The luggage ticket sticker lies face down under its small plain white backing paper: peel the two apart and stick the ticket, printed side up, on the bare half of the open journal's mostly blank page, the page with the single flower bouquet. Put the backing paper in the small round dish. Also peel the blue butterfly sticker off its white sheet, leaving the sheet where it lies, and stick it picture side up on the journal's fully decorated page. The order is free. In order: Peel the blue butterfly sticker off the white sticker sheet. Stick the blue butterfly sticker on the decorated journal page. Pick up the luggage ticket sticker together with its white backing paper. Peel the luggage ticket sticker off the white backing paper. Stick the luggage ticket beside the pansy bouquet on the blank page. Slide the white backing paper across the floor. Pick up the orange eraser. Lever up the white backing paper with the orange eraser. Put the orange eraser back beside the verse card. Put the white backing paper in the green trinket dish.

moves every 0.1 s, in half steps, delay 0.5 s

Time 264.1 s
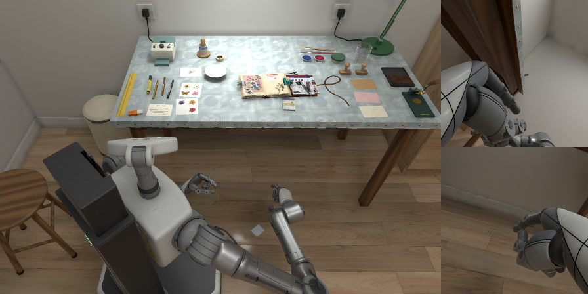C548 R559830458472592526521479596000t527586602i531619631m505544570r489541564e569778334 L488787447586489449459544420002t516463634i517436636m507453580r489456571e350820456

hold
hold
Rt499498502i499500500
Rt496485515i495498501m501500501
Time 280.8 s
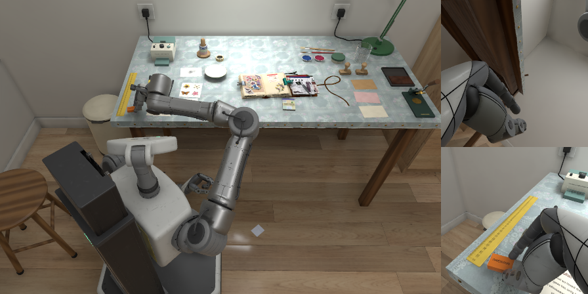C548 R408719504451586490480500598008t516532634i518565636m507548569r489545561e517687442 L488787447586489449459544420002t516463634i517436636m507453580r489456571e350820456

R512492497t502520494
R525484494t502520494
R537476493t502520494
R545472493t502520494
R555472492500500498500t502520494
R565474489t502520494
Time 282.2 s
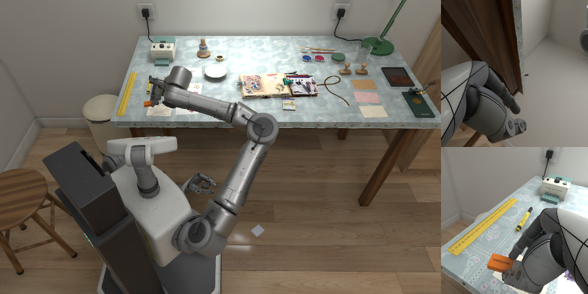C548 R429709502452587492481499598008t516533634i518565636m507549567r489547560e533686433 L488787447586489449459544420002t516463634i517436636m507453580r489456571e350820456

R593492483502500496500t503520494
R593492483502502494500t503520494
R589492482t503520494
R583492484502500496500t503520494
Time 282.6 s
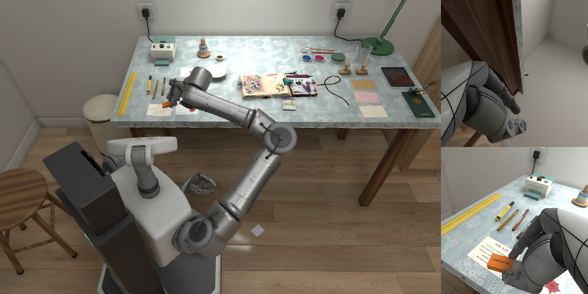C548 R449708499454589494482497598008t516533634i518565636m507549567r489547560e546688424 L488787447586489449458544420002t516463634i517436636m507453580r489456571e350820456

R573494487502500496500t503520494
R557494488t503520494e520504469
R531496492t503520494
Rt503520494
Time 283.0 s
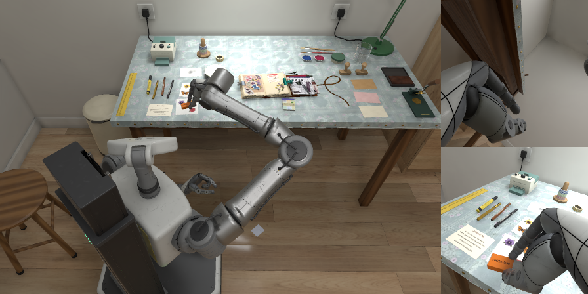C548 R469707496457590496483496598008t516533634i517565636m507549567r489547560e557692414 L488787447586489449458544420002t516463634i517436636m507453580r489456571e350820456

Rt503520494
hold
R504500496500502498500
R525500484
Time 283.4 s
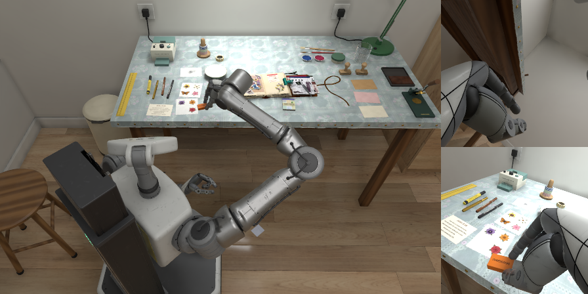C548 R484706493458591498483495598008t516533634i517565636m507549567r489547560e563695406 L488787447586489449458544420002t516463634i517436636m507453580r489456571e350820456

R550498468502504500500
R574496451502506500500
R586498444502506500500
R599498437502506500500
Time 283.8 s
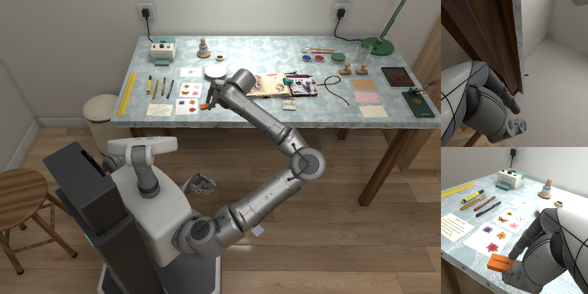C548 R485706493459591498483495598008t516533634i517565636m507549567r489547560e564695405 L488787447586489449459544420002t516463634i517436636m507453580r489456571e350820456

R609498432502508500500e537526398
R613498428502508500500e530524392
R611500430502508500500e522522395
R609510434502508500500
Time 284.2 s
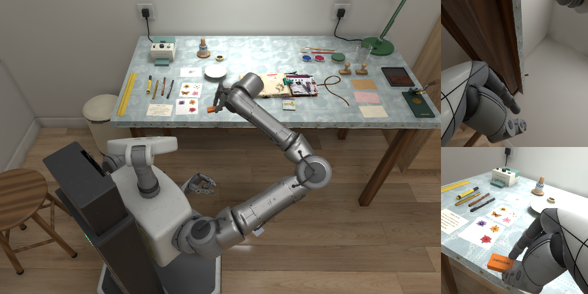C548 R495706488459591500486494599008t516533634i517565636m507549567r489547560e569697397 L488787447586489449458544420002t516463634i517436636m507453580r489456571e350820456

R603522437502510500500
R594542443502512500500
R586562450502512498500
R575586457502514498500
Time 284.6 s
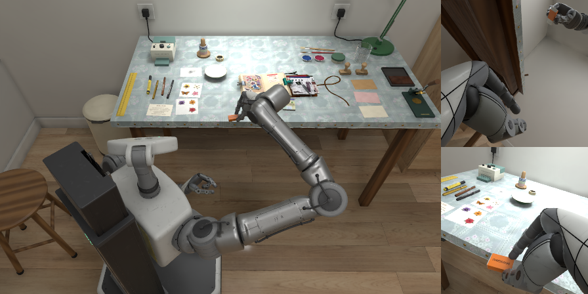C548 R516706474459591504492491599008t516533634i517565636m507549567r489547560e576702377 L488787447586489449458544420002t516463634i517436636m507453580r489456571e350820456

R567604465502516500500
R556618470502518500500e490540421
R546628475500520498500e487534429
R536634478500520498500e488538443
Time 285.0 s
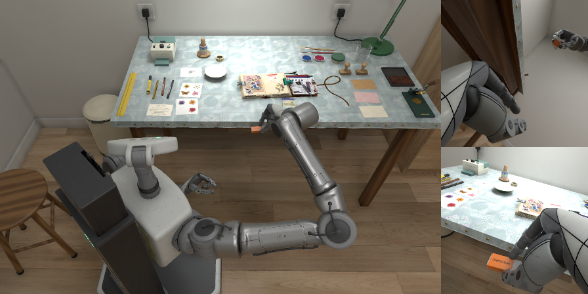C548 R538711462459591510499489599008t516533634i517565636m507549567r489547560e579709356 L488787447586489449458544420002t516463634i517436636m507453580r489456571e350820456

R527640482500520500500e489542453
R517644485498522500500e492548465
R509646489496524500500e496554474
R505648490498524502500e497570484
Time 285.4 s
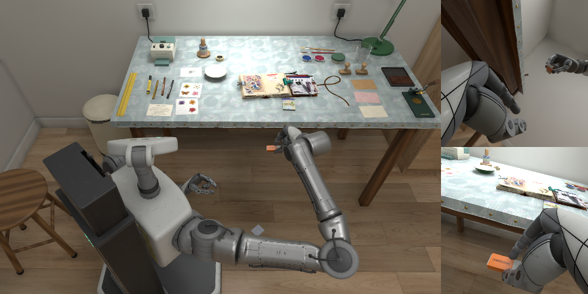C548 R552732455460590516510487599008t516533634i517565636m507549567r489547560e578718338 L488787447586489449458544420002t516463634i517436636m507453580r489456571e350820456

R505648490498524502500e497592490
R507650490498524500500e493610491
R505650492498524500500
R505650492498524500500
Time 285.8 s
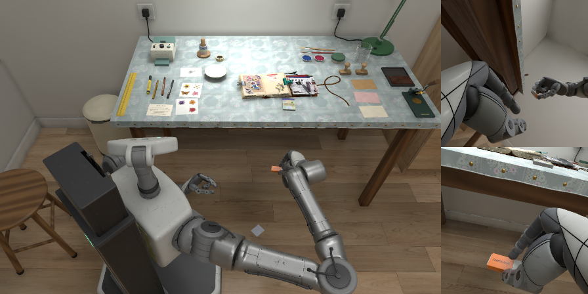C548 R559761451463591521524488596008t516533634i517565636m507549567r489547560e576727328 L488787447586489449458544420002t516463634i517436636m507453580r489456571e350820456

R507650492496524500500
R507648492496526502500
R506648494498526502500
R504646494498526502500
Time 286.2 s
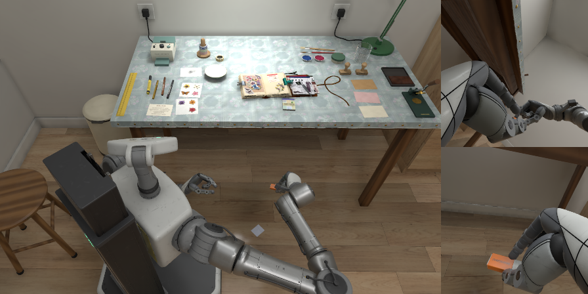C548 R561791449466591525540490591008t516533634i517565636m507549567r489547560e575744325 L488787447586489449458544420002t516463634i517436636m507453580r489456571e350820456

R504644494498528502500e433620507
R504642496498528502500
R504642496498528502500
R504638496498526502500
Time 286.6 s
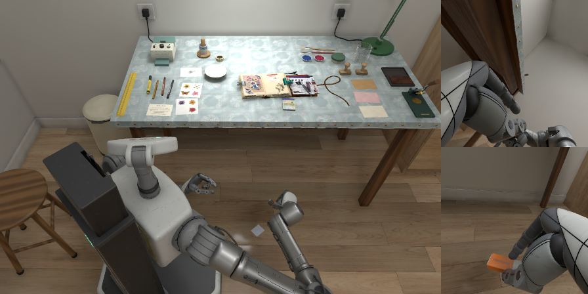C548 R562822447469591528555494583008t516533634i517565636m507549567r489547560e569769324 L488787447586489449458544420002t516463634i517436636m507453580r489456571e350820456

R504632496498524502500
R504618500498520502500e430572531
R502606500498516500500
R502592500498510500500
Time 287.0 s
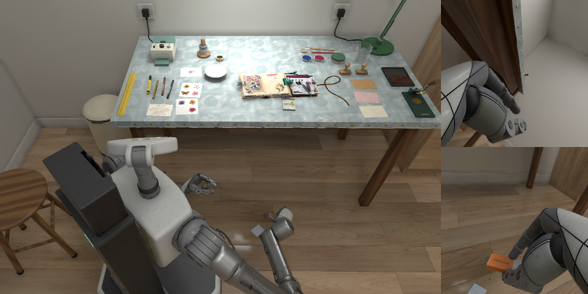C548 R563852446472591531569496572008t516533634i517565636m507549567r489547560e556793324 L488787447586489449458544420002t516463634i517436636m507453580r489456571e350820456

R502580500500508500500
R502566502
R500556500
R502544500
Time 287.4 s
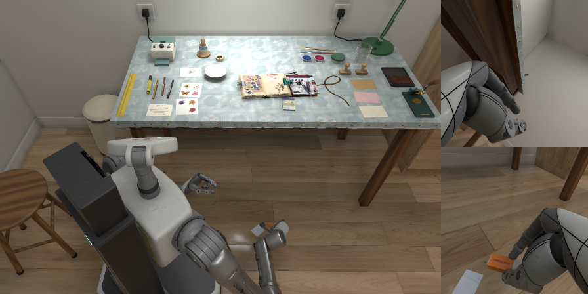C548 R564879445474590534579500561008t516533634i517565636m507549567r489547560e540811329 L488787447586489449458544420002t516463634i517436636m507453580r489456571e350820456

R500536500
R500520502
hold
R500498500
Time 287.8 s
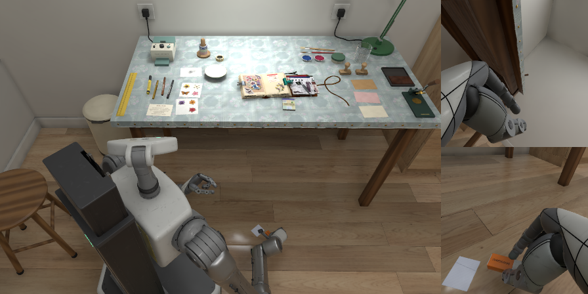C548 R564897445475590535582500557008t516533634i517565636m507549567r489547560e531820335 L488787447586489449458544420002t516463634i517436636m507453580r489456571e350820456

hold
R500498500
hold
R502498502
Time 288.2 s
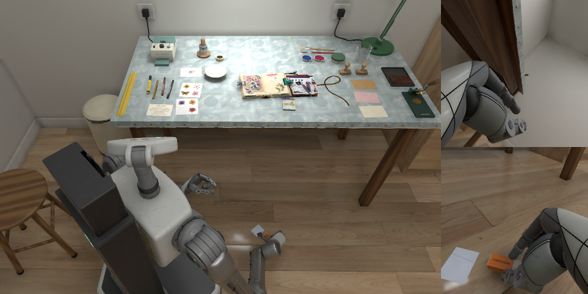C548 R564904445476590535583500556008t516533634i517565636m507549567r489547560e527823339 L488787447586489449458544420002t516463634i517436636m507453580r489456571e350820456

hold
hold
R500498500
hold
hold
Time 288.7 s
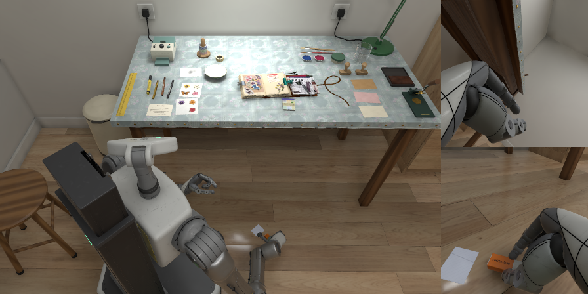C548 R564905445476591535583500556008t516533634i517565636m507549567r489547560e526823339 L488787447586489449459544420002t516463634i517436636m507453580r489456571e350820456

E493503
E472512
E440527
E405543
E376556
E359563
E355565
E365561
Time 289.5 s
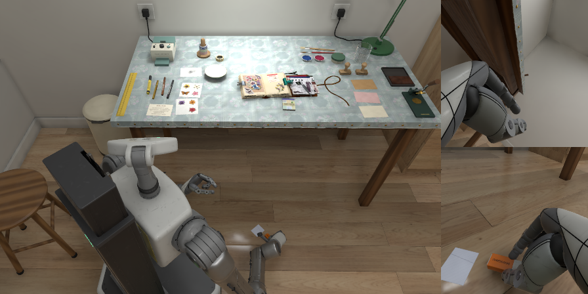C548 R564905445476591535583500556008t516533634i517565636m507549567r489547560e527823339 L488787447586489449459544420002t516463634i517436636m507453580r489456571e350820456

E388550
E423535
hold
hold
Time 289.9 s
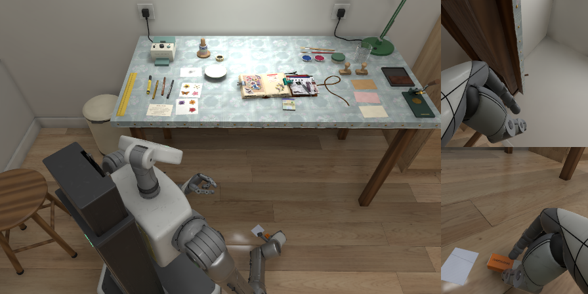C548 R564905445476591535583500556008t516533634i517565636m507549567r489547560e527823339 L488787447586489449459544420002t516463634i517436636m507453580r489456571e350820456

hold
hold
hold
hold
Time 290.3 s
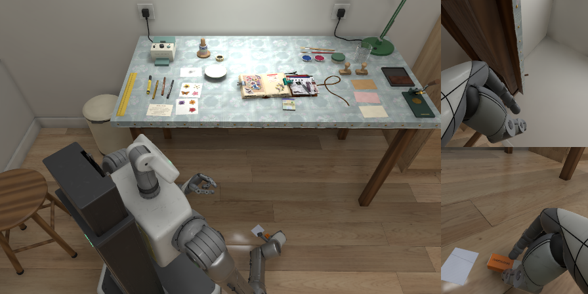C548 R564905445476591535583500556008t516533634i517565636m507549567r489547560e527823339 L488787447586489449458544420002t516463634i517436636m507453580r489456571e350820456

hold
Lt500498500i500495501m500500502
Lt502486498i498470501m499500515r500501508
Lt508459487i500442492m497469549r498492537
Lt512441472i506426476m495413548r495447558
Lt511450472i512443472m496390517r492399534
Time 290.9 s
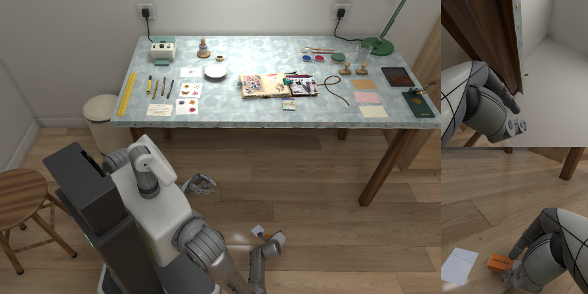C548 R564905445476591535583500556008t516533634i517565636m507549567r489547560e527823339 L488787447586489449458544420002t516463634i517436636m507453580r489456571e350820456

Li510467477m501416486r491397497
Lt502491492i507487488r498437475
Li503496497m502493494
Lt500502501i503507507m501527516r502506505
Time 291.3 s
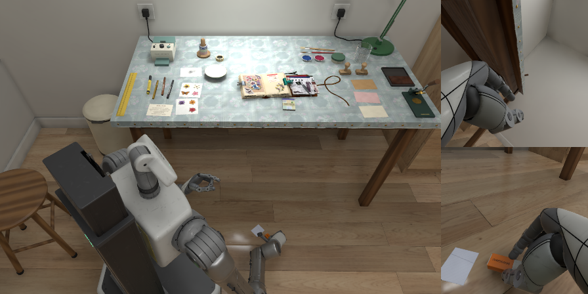C548 R564905445476591535583500556008t516533634i517565636m507549567r489547560e527823339 L488787447586489449458544420004t521438629i516394634m505443616r489456595e350820456

Lt499505499i503518516m501586513r504557524
Lt498512498i502530521m501611470r507605499
Lt498512498m501583440r507599453
Lt499509498i501513507m500532445r504557437
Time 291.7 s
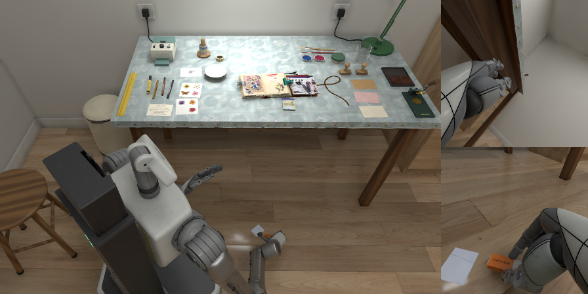C548 R564905445476591535583500556008t516533634i517565636m507549567r489547560e527823339 L488787447586489449459544420039t529399605i528347607m504341617r480347609e350820456

Lt499506499i500507503
Lt500503498r501500487
Lt500502498r500499493
L500500500501500498500t500501500m501500497
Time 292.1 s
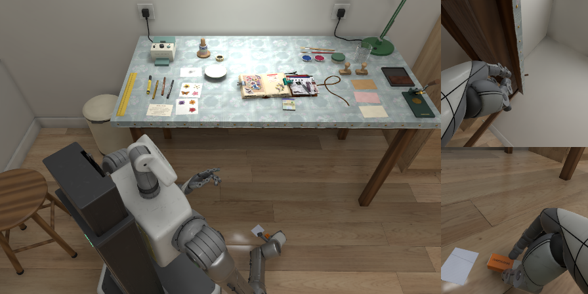C548 R564905445476591535583500556008t516533634i517565636m507549567r489547560e527823339 L488787447586489449458544420000t529406603i531370626m505445613r487429624e350820456

L508508503506500499500t500501502r500499497
L520524506510500500500
L535544512519500501500m500500497
L550562515527500499500
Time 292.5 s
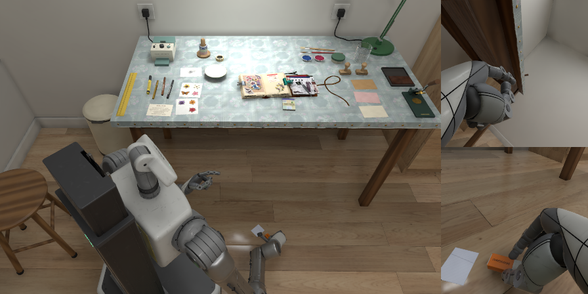C548 R564905445476591535583500556008t516533634i517565636m507549567r489547560e527823339 L488787447586489449459544420000t528413601i531381631m505457575r490460568e350820456

Rt505520494 L565580518536502500500
L578598517544504503500
L587614518552508506500m500500497e586524544
L595630516557512509500e597520546
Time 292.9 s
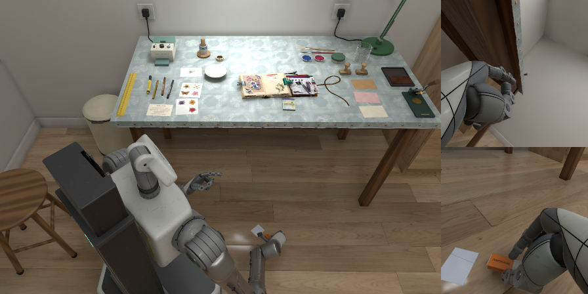C548 R564905445476591535583500556008t516533634i517565636m507549567r489547560e527823339 L491790448586491449459548423000t527414602i531381631m506457574r490459564e352821457

L598644516561518513500e608516554
Rt505520494 L596656515565522518500m501500497e617508560
Rt505520494 L590664517569528523500e620498562
Rt505520494 L581668523571532527500e624488563
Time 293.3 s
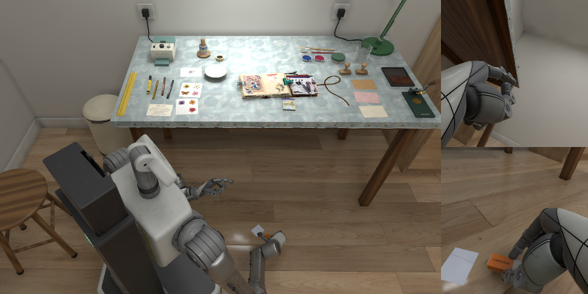C548 R564905446476591535583500556008t516533634i517565636m507549567r489547560e527823339 L505809451584506447457567439000t527414602i531381631m505457573r490459564e364826462

Rt505520494 L567666533571534531500m500500498e625480558
Rt505520494 L548658543569536537500e619474552
Rt505520494 L531642555567536541500e615468544
Rt505520494 L517624564564536541500e609464535
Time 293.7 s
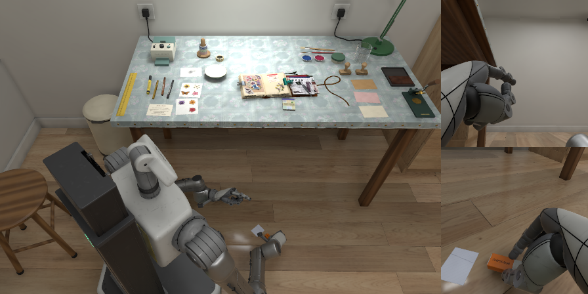C548 R564905445476591535583500556008t516533634i517565636m507549567r489547560e527823339 L525841454575536445445581479000t527414602i531381631m506457571r490459564e386830469

Rt505520494 L504602573558532539500e600462527
Rt505520494 L494580576552528540500e590462517
Rt505520494 L488558574546524536500e577464511
Rt505520494 L486538568539520531500e565468508
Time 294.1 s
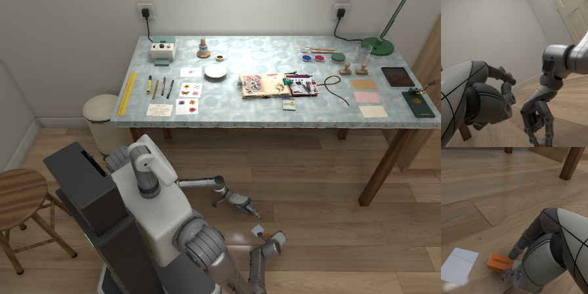C548 R564905446476591535583500556008t516533634i517565636m507549567r489547560e527823339 L536877461550574455431565532000t527414602i531381631m506457570r490459564e412828479

Rt505520494 L486522556531516526500e550474505
Rt505520494 L489512541521510519500e535482502
Rt505520494 L495504521512506511500e520490499
Rt505520494 L498500506507502504500e508496498
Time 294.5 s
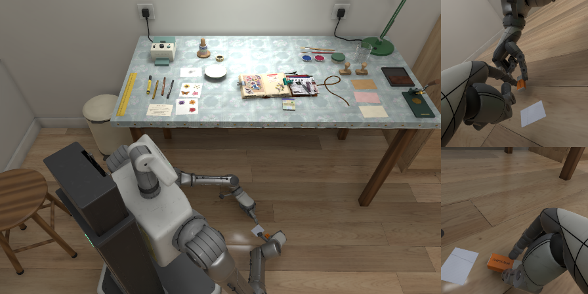C548 R564905445476591535583500556008t516533634i517565636m507549567r489547560e527823339 L535898477518596481430526566000t527414602i531381631m506456570r490459564e433820485

Rt506520494
Rt506520494 L498498499
Rt506520494
Rt506520494
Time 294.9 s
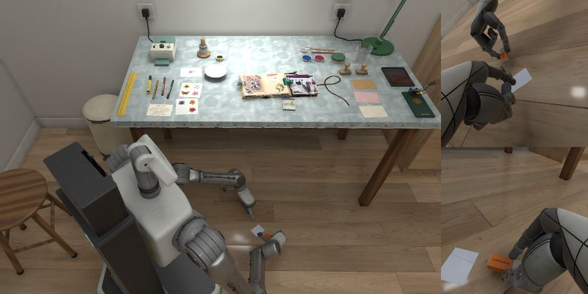C548 R564905446476591535583500556008t516533634i517565636m507549567r489547560e527823339 L532903489501600498435502576000t527414602i531381631m506456570r490459564e444814486

Rt506520494 Le502488518
Rt506520494 Le503476538
Rt506520494 L500496500e505468547
Rt506520494 Le509468544
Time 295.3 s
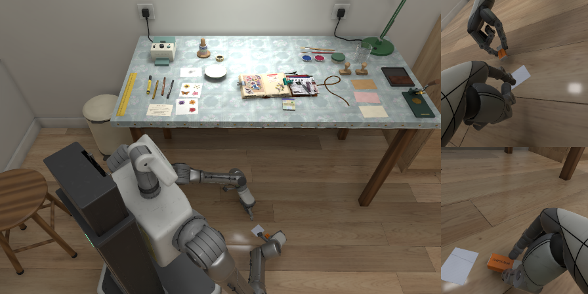C548 R564905445476591535583500556008t516533634i517565636m507549567r489547560e527823339 L532903489500600500435500576000t527414602i531381631m506456570r490459564e445814486

Rt506520494 Le514464541
Rt506520494 Le520462535
Rt506520494 Le525460531
Rt506520494 Le528460526
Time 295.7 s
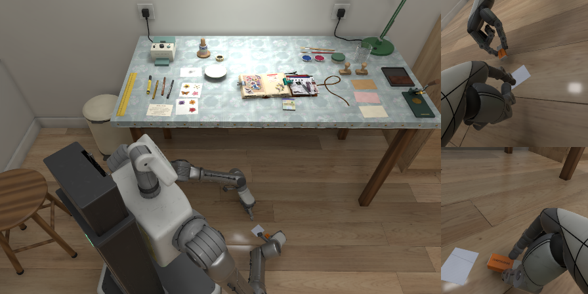C548 R564905445476591535583500556008t516533634i517565636m507549567r489547560e527823339 L532904489500600501435499576000t527414602i531381631m506456570r490459564e444812490

R499498502t506520494 L500500500e529464517
R497502505501502498500t506520494 L502506497e528482497
R495506511t506520494 L507512493501500503500e526500476
R492508516502504497500t506520494 L512518486502500504500
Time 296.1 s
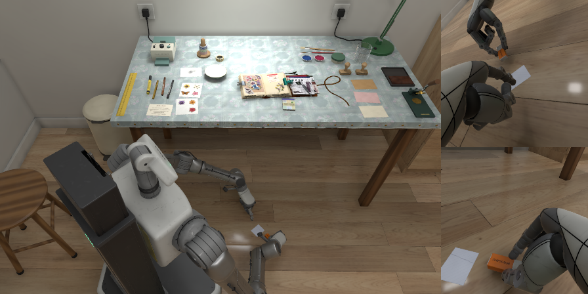C548 R564905445476591535583500556008t516533634i517565636m507549567r489547560e527823339 L532903489500600501435499576000t527414602i531381631m506456570r490459564e447805499

R492510519503504495500t506520494 L515522486505500503500
R490512518503506495500t506520494 L515522486505500503500
R490512515t506520494 L512520489
R493510510501504498500t506520494 L506516492503500502500
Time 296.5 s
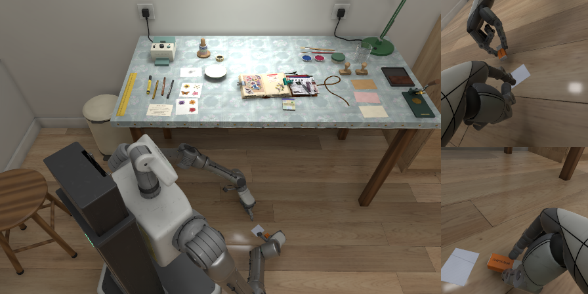C548 R564905446477590536583500556008t516533634i517565636m507549567r489547560e526823340 L532905489500600501435500576000t527414602i531381631m506456570r490459564e452798502

R497508505501502498500t506520494 L507510497503500499500
R499508502t506520494 L511502502504500498500e535502444
R500508500t506520494 L499506497500500500500e530506438
R499504502t506520494 L487510494e506512466
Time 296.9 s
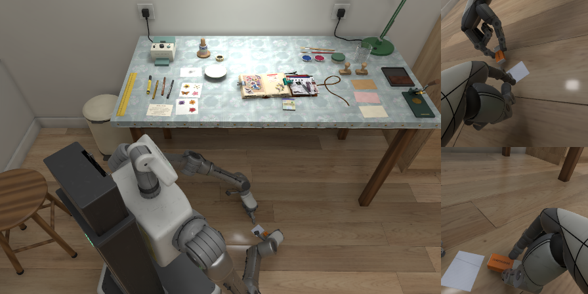C548 R562908450480590538585496553008t516533634i517565636m507549567r489547560e519827344 L535909487497600503435496576000t527414602i531381631m506456570r490459564e458800493

R500504500t506520494 L487510494e486518495
Rt506520494 L497500501503500499500e484510509
Rt506520494 Le493504503
Rt506520494
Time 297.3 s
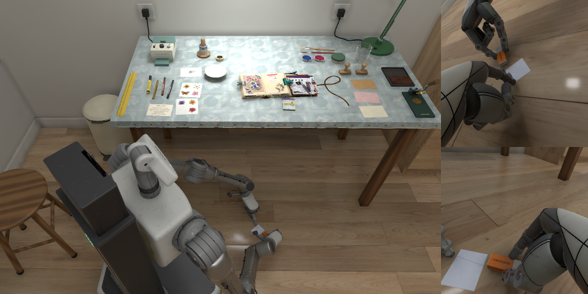C548 R562910451481590539585496552008t516533634i517565636m507549567r489547560e516829347 L537912486497600504435495576000t527414602i531381631m506456570r490459564e465801483

Rt506520494
Rt506520494
Rt506520494 Li500501501
Rt506520494
